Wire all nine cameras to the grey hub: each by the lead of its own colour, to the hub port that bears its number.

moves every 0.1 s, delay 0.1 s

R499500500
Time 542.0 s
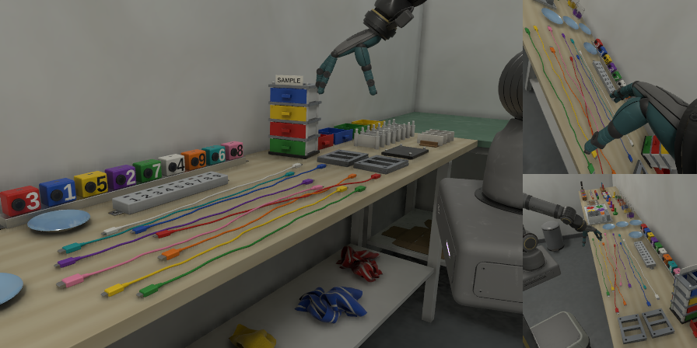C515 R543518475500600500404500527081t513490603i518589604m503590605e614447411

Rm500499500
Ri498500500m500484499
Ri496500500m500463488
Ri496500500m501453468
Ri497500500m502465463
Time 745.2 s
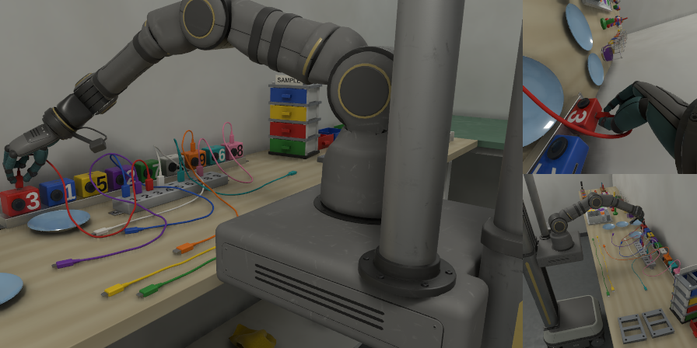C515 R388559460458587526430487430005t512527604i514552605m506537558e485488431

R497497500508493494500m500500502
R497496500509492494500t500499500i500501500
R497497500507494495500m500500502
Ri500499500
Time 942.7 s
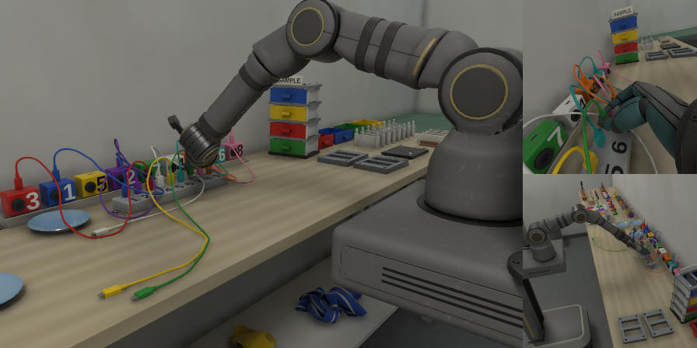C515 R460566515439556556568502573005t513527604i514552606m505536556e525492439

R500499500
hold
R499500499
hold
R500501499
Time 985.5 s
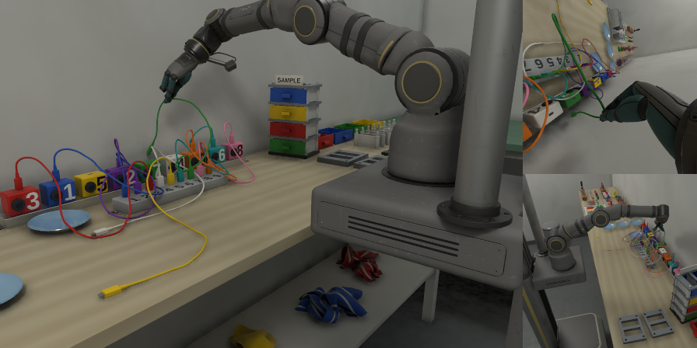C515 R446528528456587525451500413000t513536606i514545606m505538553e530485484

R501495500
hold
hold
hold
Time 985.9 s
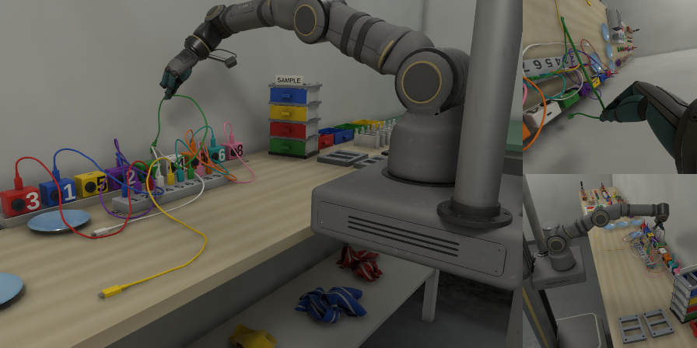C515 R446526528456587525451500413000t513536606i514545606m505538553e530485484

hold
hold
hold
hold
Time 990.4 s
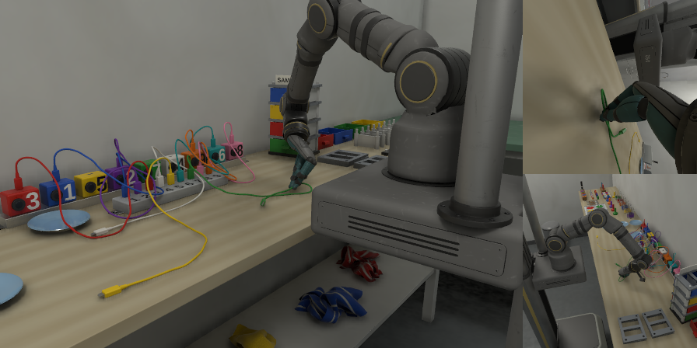C515 R521576511460587471558500419000t513536606i514545606m505538553e537482489

hold
hold
hold
hold
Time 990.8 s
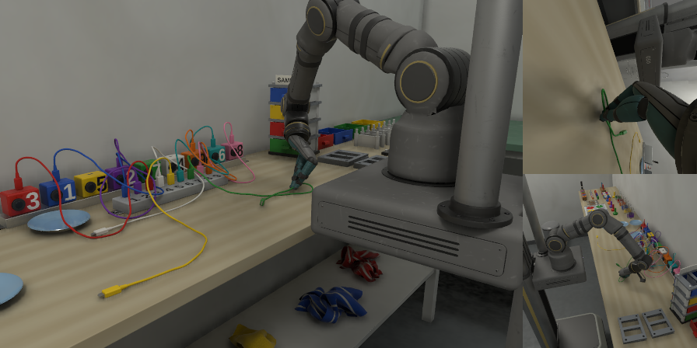C515 R522577512459587471558500419000t513536606i514545606m505538553e537483489

hold
hold
Rt502519493i503483493m500500501
Rt501505497i501495497m500500503
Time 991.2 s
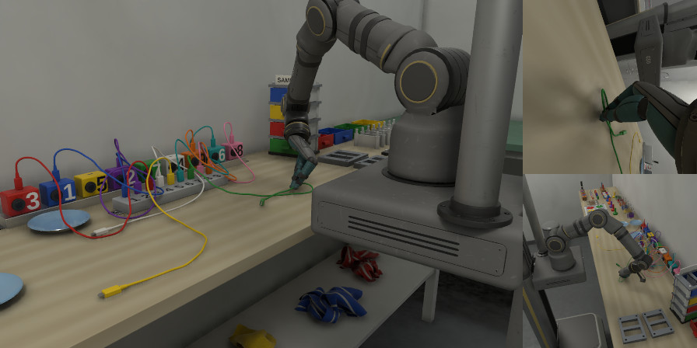C515 R522577512460587471558500419000t513536606i514545606m505538553e537483489

Rt500489499i499509499m500500506
Rt500484499i499513499m500498507
Rt500482499i499515500m500499506
Rt500490499i499508500m500499503
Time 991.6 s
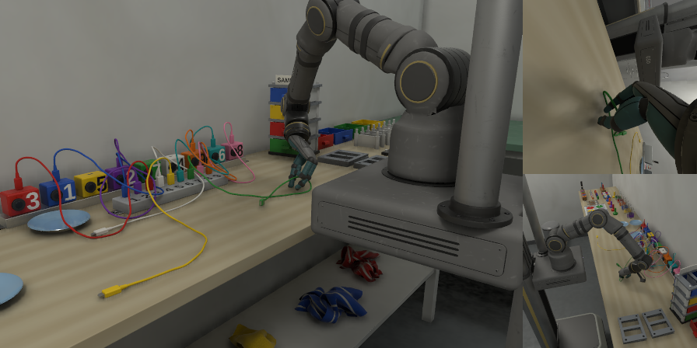C515 R522577512460587471558500419007t513526605i513554605m505537560e537483489

Rt500497500m500500502
hold
Ri500499500
hold
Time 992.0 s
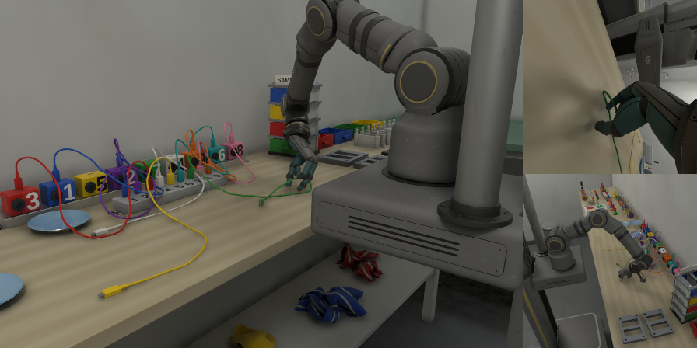C515 R522577512460587471558500419016t513520604i513559605m506536562e537483489

R500497500
R500494499
R498487497
R496480494
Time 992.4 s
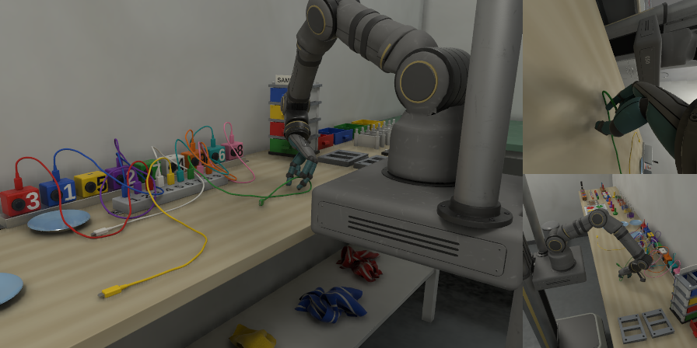C515 R522576512459587471558500419015t513520605i513559605m506536562e537482488

R494475492
R491473489
R491476489
R492482490
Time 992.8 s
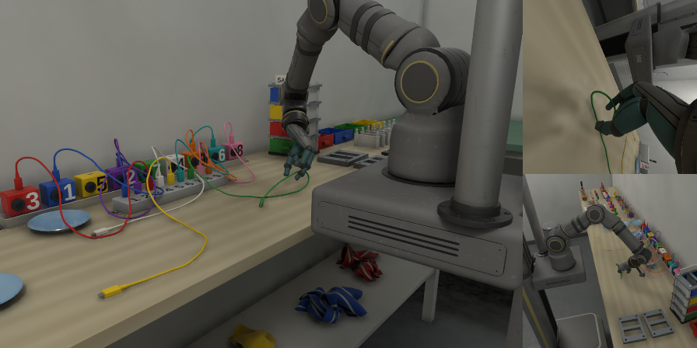C515 R520569510460587471558500419015t513520605i513559605m506536562e537478485

R494488493
hold
hold
hold
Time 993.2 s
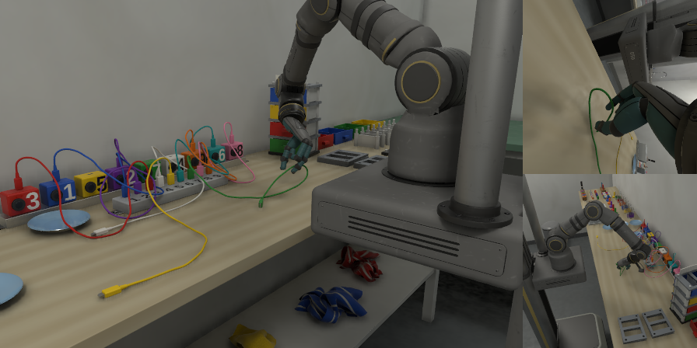C515 R518565507460587471558500419015t513520605i513559605m506536562e537474482

hold
R500500499499505499500
R499500498498511497500
R498500495496522494500
R496500493493531491500
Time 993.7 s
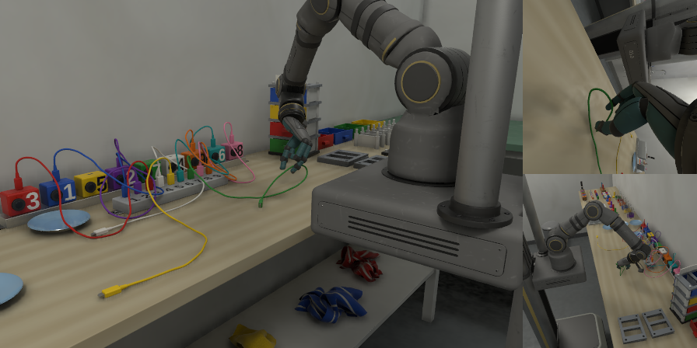C515 R518565507459587472555499416015t513520605i513559605m506536562e538474482

R495500491490540488500
R494500491486546487500
R494500490483548487500
R494500490481548488500
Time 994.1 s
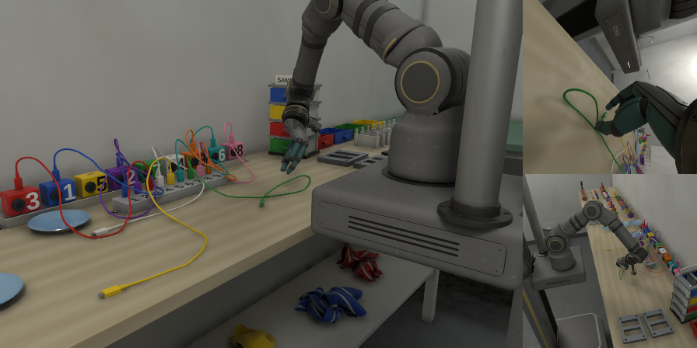C515 R516565505460589480520487403015t513520605i513559605m506536562e539473483

R494500491479546489500
R494500491478543490500
R493501492476540490500
R493501492475537491500
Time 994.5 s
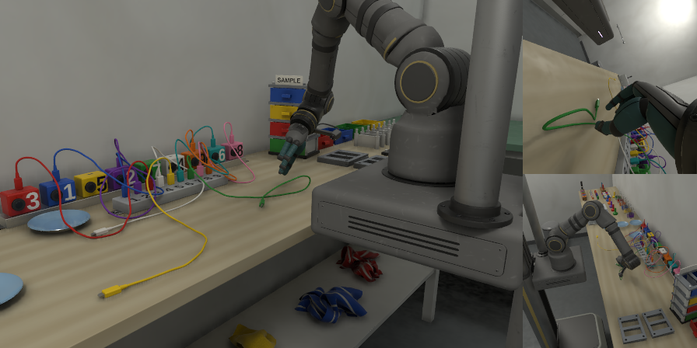C515 R514565502462590480469467411015t513520605i513559605m506536562e541472484

R493501492473534490500
R494501492472531490500
R494502492471527489500
R493502492471524488500
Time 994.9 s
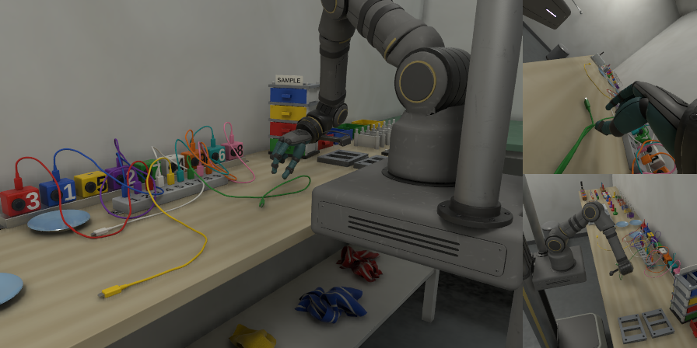C515 R512565499462588470435452441015t513520605i513559605m506536562e543473486

R493502493470520486500
R493502493469517484500
R493503493469514482500
R492503493469512480500
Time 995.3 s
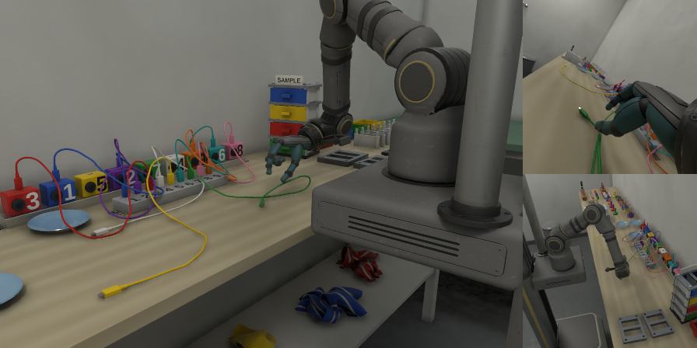C515 R510566496465581452418449474015t513520605i513559605m506536562e543476488

R492503493470510478500
R492504493470508476500
R492505493472506474500
R491507493474504473500
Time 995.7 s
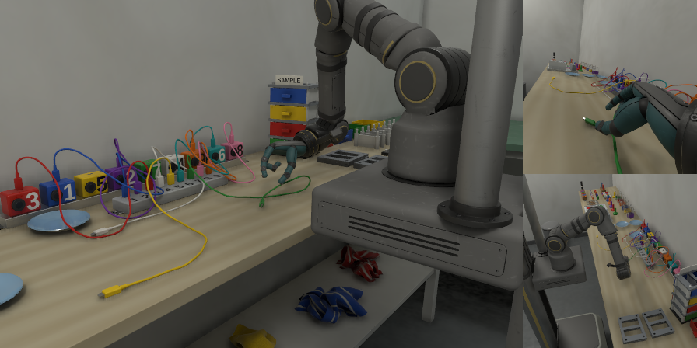C515 R508566493475568431406465499015t513520605i513559605m506536562e540479488

R492510493479503475500
R494512494484502479500
R496512496489501486500
R497511497494501492500
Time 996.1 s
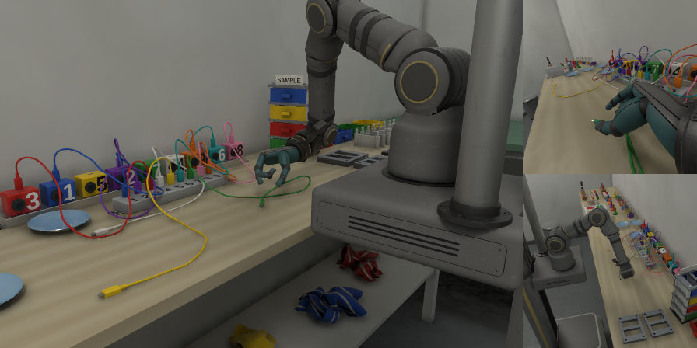C515 R506569490489554416401492508015t513520605i513559605m506536562e536482488

hold
hold
hold
hold
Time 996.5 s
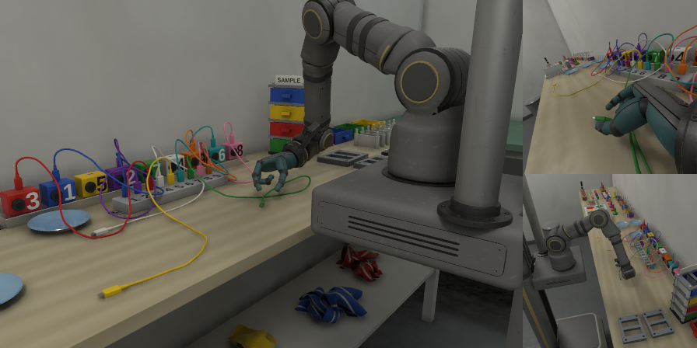C515 R506571489492550414400500509015t513520605i513559605m506536562e535484488

hold
R499502498500499500500
R497505496500497500500
R494510493500496500500
R492513492500495500500
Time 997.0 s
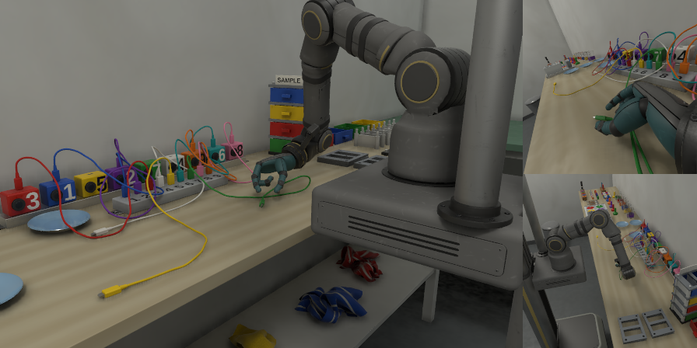C515 R505572489494550414400500507015t513520605i513559605m506536562e535485488

R493515492500495500500
R495515494500496500500
R497512496
R498509498
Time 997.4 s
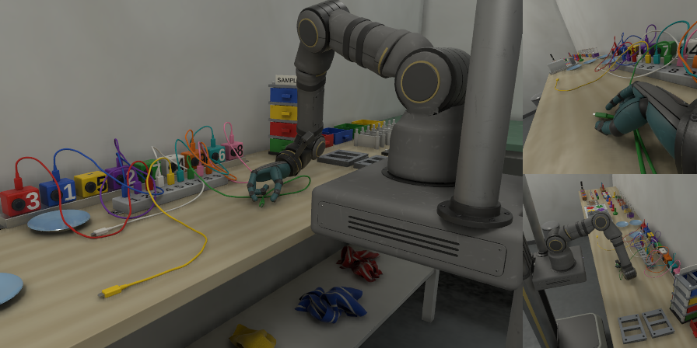C515 R503577486498550413400500502015t513520605i513559605m506536562e532489488

hold
hold
Ri500501500
Rt498500500
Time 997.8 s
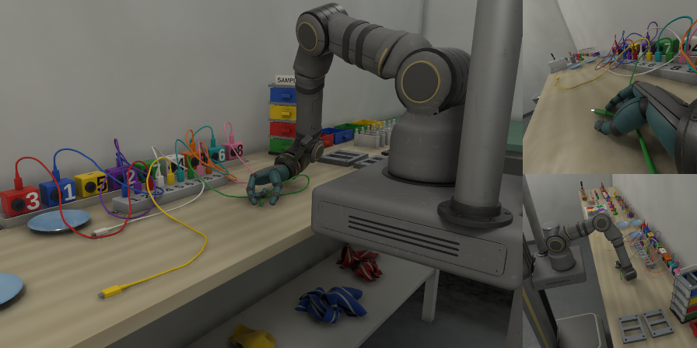C515 R503578486498550413400500502015t514520605i513558605m506536562e532490489

hold
R500501499t497500500i499501501
Rt498503500i499499501
Rt498505500i499496500
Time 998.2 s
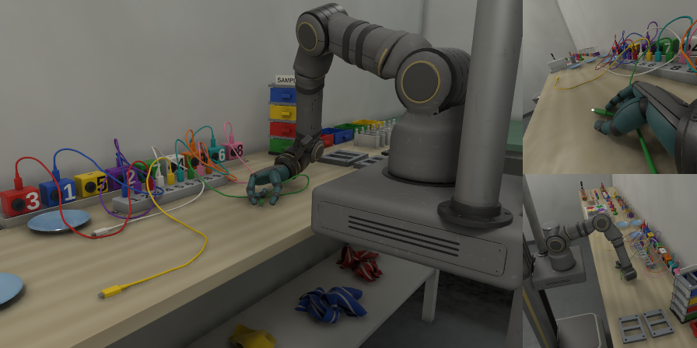C515 R503578486498550413400500502015t514520605i513558605m506536562e532490489

R500502498t499506500i500495500
Rt499506500i500494500
Rt499506500i500494500
Rt499506500i500493500
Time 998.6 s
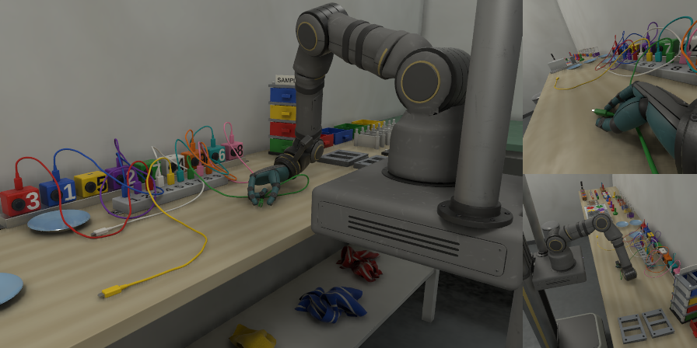C515 R503578486498550413400499502008t514525605i513555606m506536562e532490489

R501501499t498506499i500492499
R501499499t498506499i500491499
R501495499t498506500i500491499
R501488500t499502499i500495498
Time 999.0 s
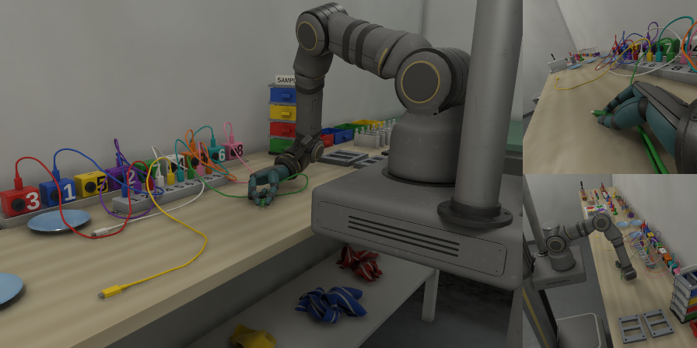C515 R503578486498550413400499502000t514531605i513549606m506536562e532490488

R501481500t500507497i502490496m500500498
R500476500t501509496i502490495m500500497
R500475500t500508497i501492497
R500478500m500500497
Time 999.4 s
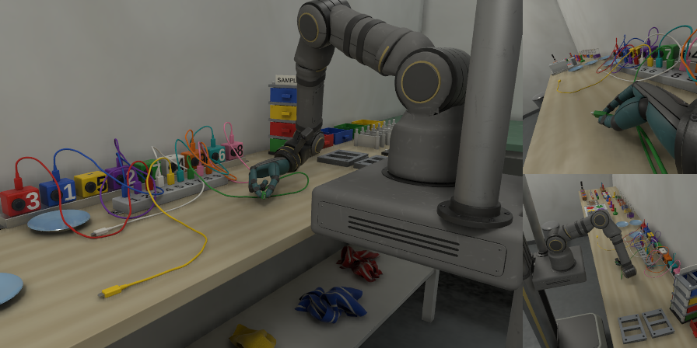C515 R503573485498550414400500502000t513531604i514547605m506537560e533486487

R500483501
Rt501507498m500500497
R500495500
hold
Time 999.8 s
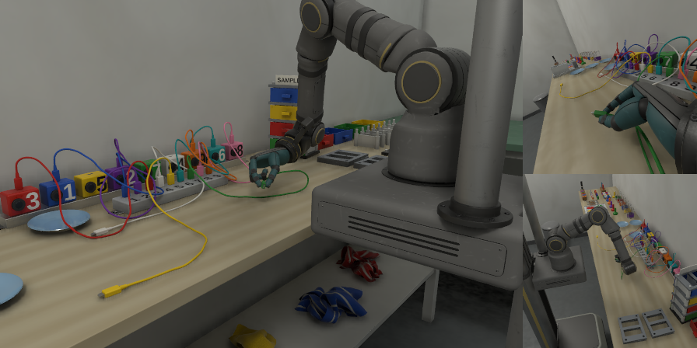C515 R503568485498550413400500502000t513531604i513547605m506537557e534482485

Rm500500497
hold
hold
R500494501
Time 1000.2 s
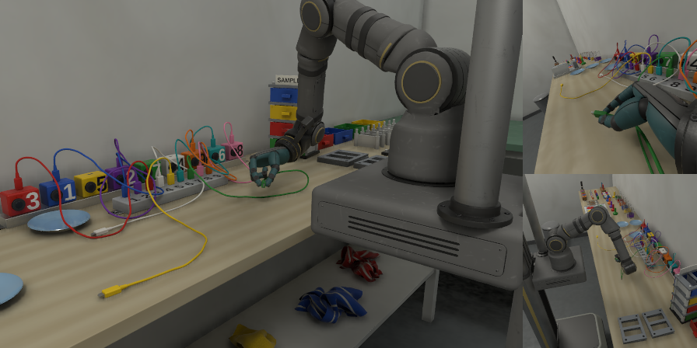C515 R503568485498550413400500502000t513531604i513547605m506537554e534481485

R500487501
R500475501
R501464500
R501456500
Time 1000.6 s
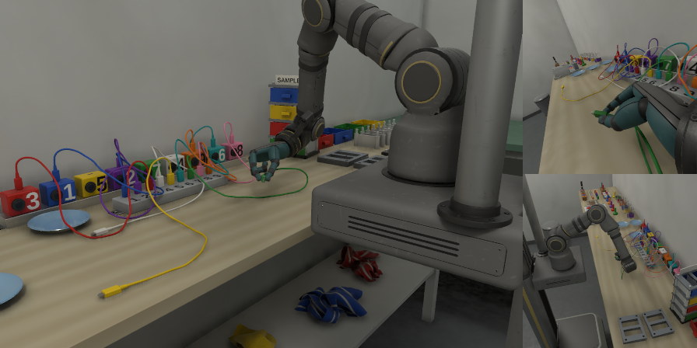C515 R503563486498550414400500502000t513531604i513547605m506537554e534479484

R501454500
R500461500t501508497i502491496m500501499
R500470500t501510497i502489496
R500482500t501512496i502488495
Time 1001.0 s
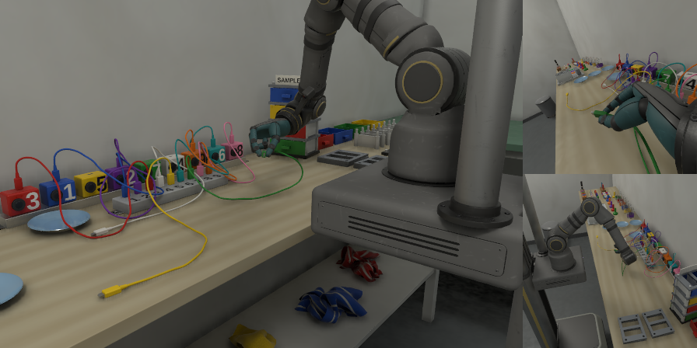C515 R503550485498550414400500502000t513531604i514547605m506537553e538470479

Rt500507498i501493498
hold
hold
Ri501492497
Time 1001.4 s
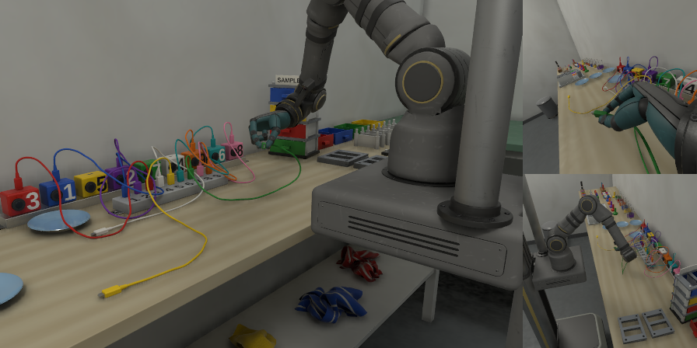C515 R503547485498550413400500502000t513531604i514547606m506538553e539467477

hold
B500501500
B500509500
B500523499
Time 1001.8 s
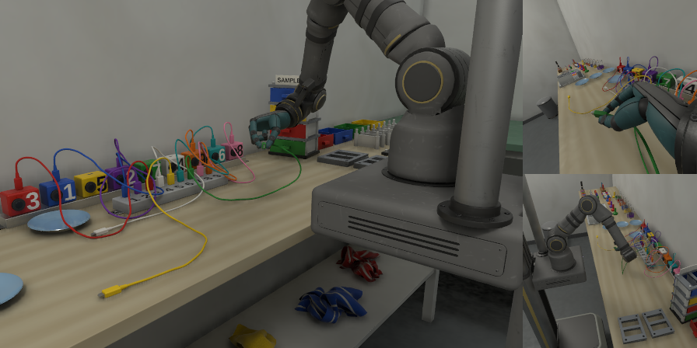C515 R503547485498550413400500502000t513531604i513547605m506538553e539467477

B501539499
B501551499
B501557499
B501557498
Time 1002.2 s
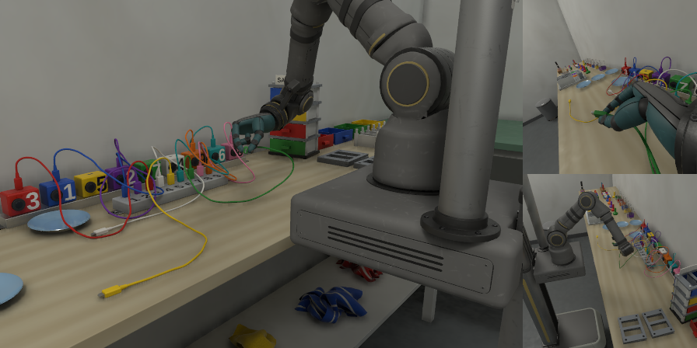C515 R492547473498550413400500502000t513531604i513547605m506538553e530467466

B501552498
B501541499
B501526500
hold
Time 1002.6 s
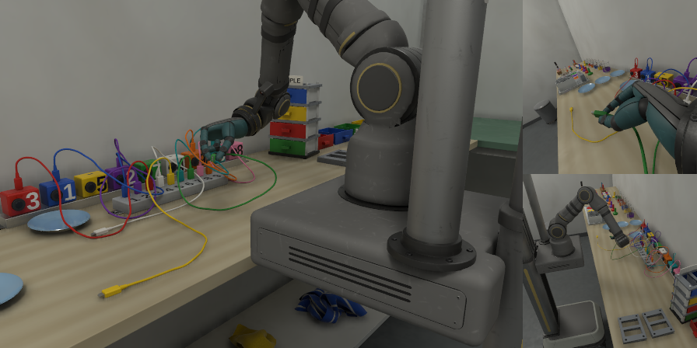C515 R479547457498550414400500503000t513531604i513547605m506538553e517467450

R502499503
hold
hold
hold
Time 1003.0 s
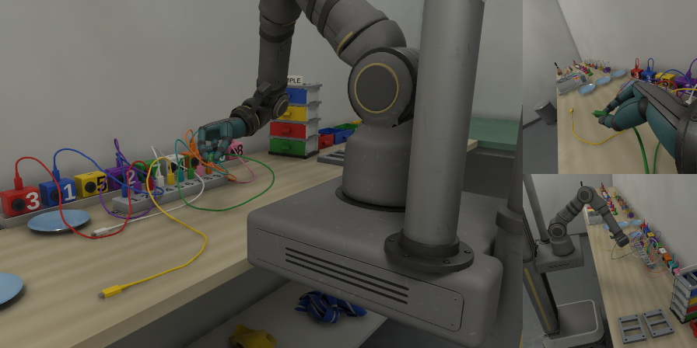C515 R479547457498550413400500503000t513531604i513547605m506538553e515467448

hold
hold
hold
hold
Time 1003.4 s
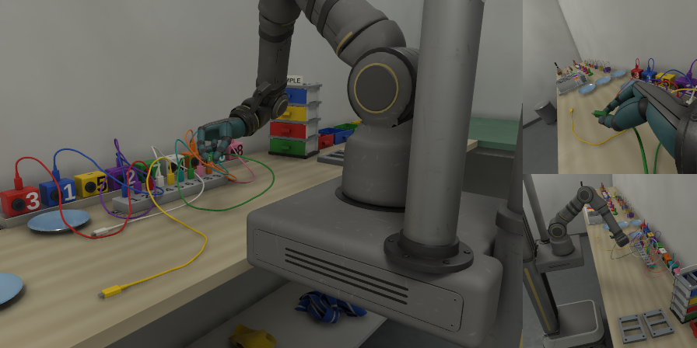C515 R479547457498550413400500503000t513531604i513547605m506538553e515467448

hold
R495499504506501501500
R489499508512501502500
R482497513519502503500
R477497516523503504500
R472495520528504504500
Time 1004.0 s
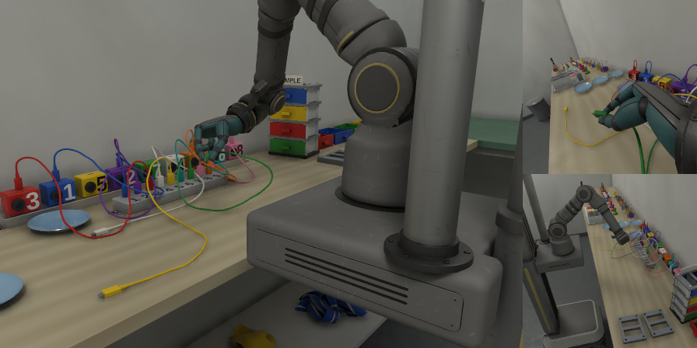C515 R476547459496558419400498503000t513531604i513547605m506538553e515465446

R469493523532505505500t501508497i501492497
R467491525534506505500t501510497i502490497
R465490527535507505500t501511496i502489496
R463488529536508505500t501512496i502487495
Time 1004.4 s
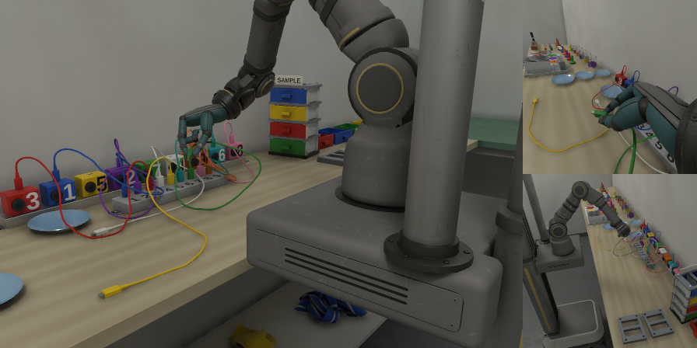C515 R467546466489580441401491506000t513531604i514547605m506538553e517460440

R460485531538509505500t501514495i502485494
R457482533540511504500t502515494i503484493
R455480534541514503500
R454479535541516502500
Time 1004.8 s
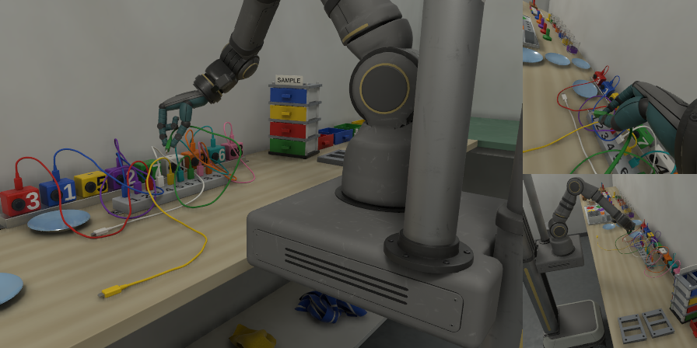C515 R454543476481596477402483510000t513531604i514546605m506538553e519456433

R455478534540518501500
R457479534538520498500
R459480532535523495500
R462483529530526492500
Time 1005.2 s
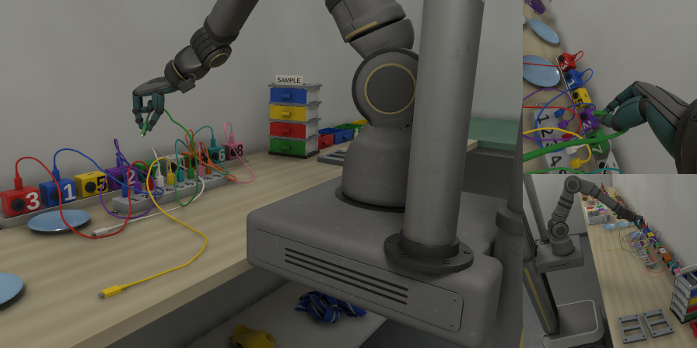C515 R440536489479595523405475518000t513531604i514546605m506538553e519455428

R464485525526527489500
R466486520521527487500
R468487516517527486500
R473492512511525485500
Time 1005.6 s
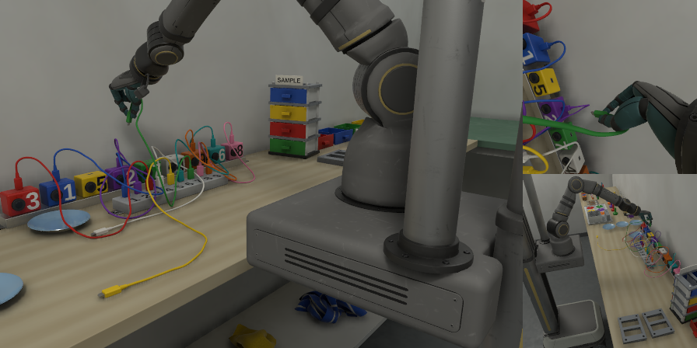C515 R430532499499585552410477536000t513531604i514546605m506538553e506462419

R478497508505523484500
R484500505500520485500t501513495i502487494
R488502503497516486500t500508498i501491497
R494502501497511490500t500507498i501493498
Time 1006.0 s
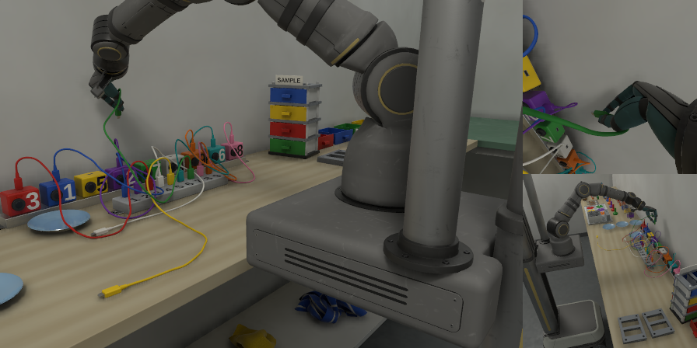C515 R423529502527578557419487557000t513531604i514546605m506538553e496473421

hold
hold
hold
hold
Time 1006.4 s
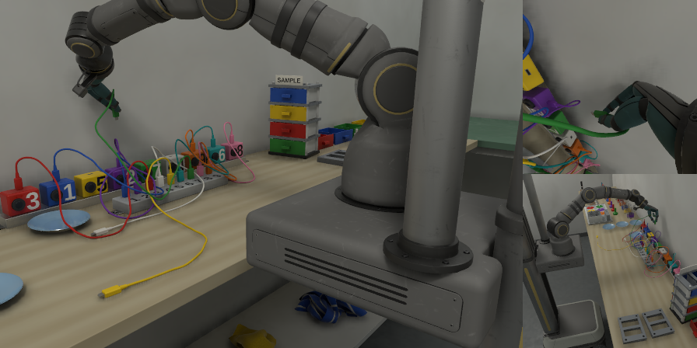C515 R421530502539576552424495564000t513531604i513547606m506538553e492479425

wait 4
R501499501
hold
hold
R503505505
R507513509
R513527517
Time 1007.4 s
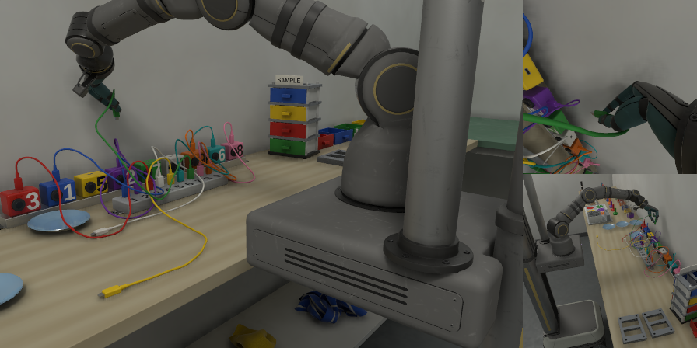C515 R422530502539576552424495564000t513531604i513547606m506538553e492479425

R517538523
R521547527
R522549528
R520544526
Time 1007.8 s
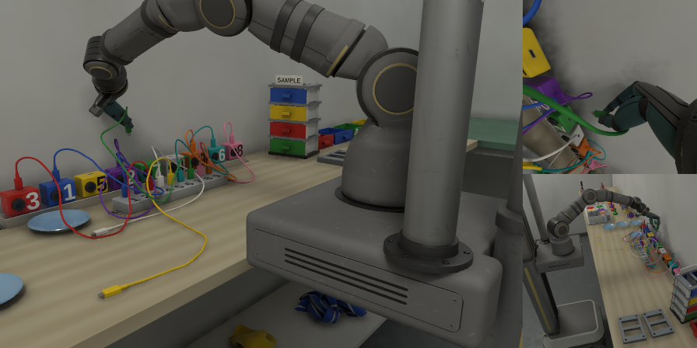C515 R426542509539576552424495564000t513531604i513547606m506538553e492481427

R517536522
R512526515
R508516510
R505509505
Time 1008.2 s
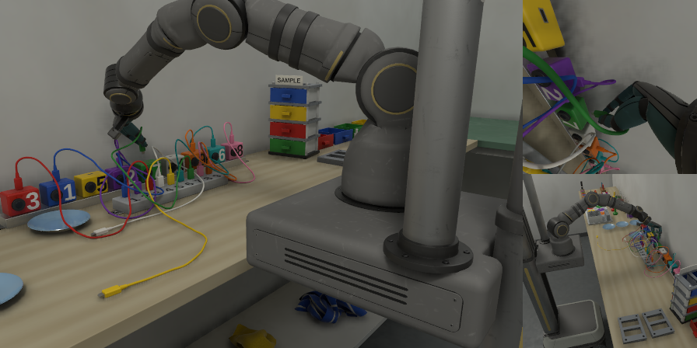C515 R431553515539576552424495564000t513531604i513547606m506538553e490486429

hold
hold
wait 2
R501501502499503501500
R502502503499505503500
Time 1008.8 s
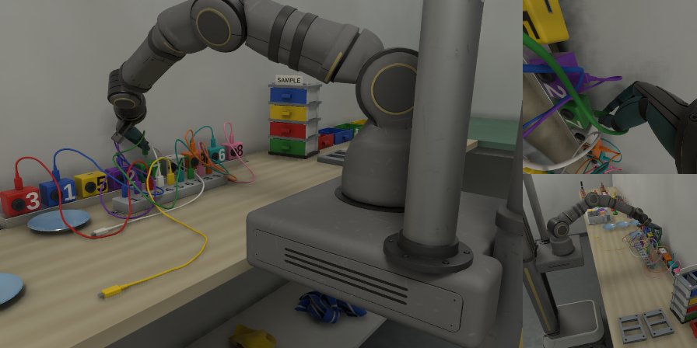C515 R432555516539576552424495564000t513531604i513547606m506538553e490487430

R502504504499507504500
R502505504499506504500
R501504503499505503500
R501504502
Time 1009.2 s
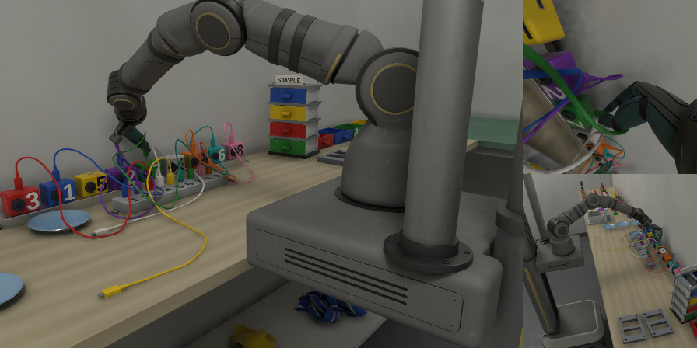C515 R433556517539578549428494569000t513531604i513547606m506538553e489488430

R501504501
R501504500
R501504500
R500504500
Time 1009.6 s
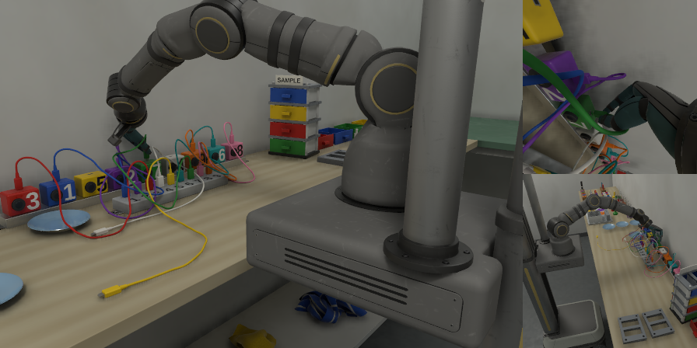C515 R433557517539579547430493571000t513531604i513547606m506538553e489489431

hold
Rt501508498i502491497
Rt501510497i502489496
Rt501512496i502488495
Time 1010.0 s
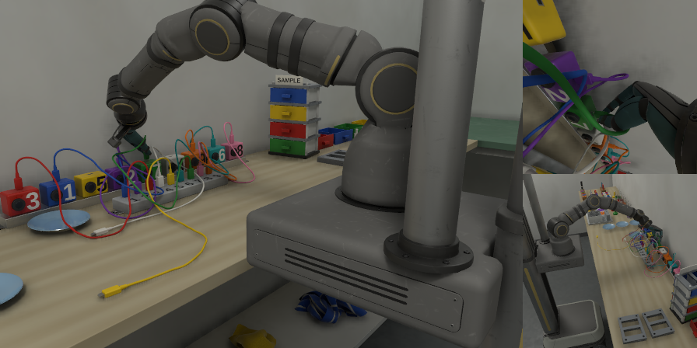C515 R433558517539579547430493571000t512531604i514547606m506538553e489490431

Rt502513495i502486494
Rt502515495i503485494
Rt502516494i503483493
R501499501
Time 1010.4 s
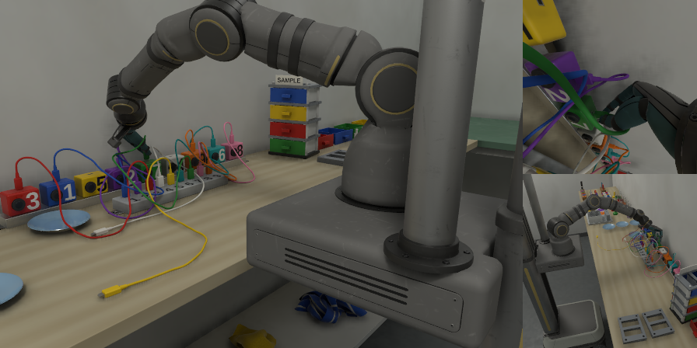C515 R433558517539579547430493571000t512532604i514547606m506538553e489490431

R501497500
hold
R501496499t502513495i500485494
R501497499t501508497i499490496
